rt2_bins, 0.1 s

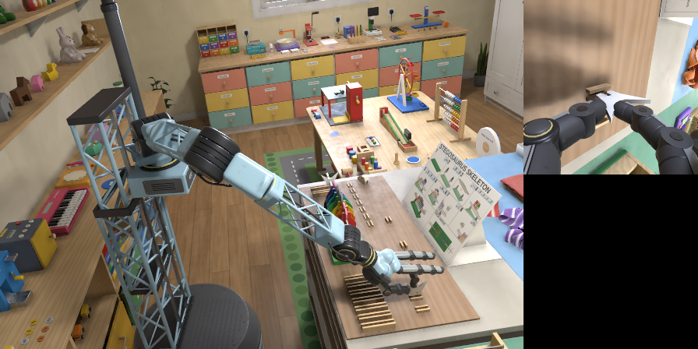R 875 -350 69, 67 11 -73, 72 11 68, 5, tips 0 -16 175, 30 111 168, 0 12 178, -30 109 169. Camera 612 -1371 1071, -12 87 -48, 99 7 -12

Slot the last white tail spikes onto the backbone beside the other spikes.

0 127 130 145 128 128 128 255 128 128 128 128 127 129 128 128 128 128 128 128
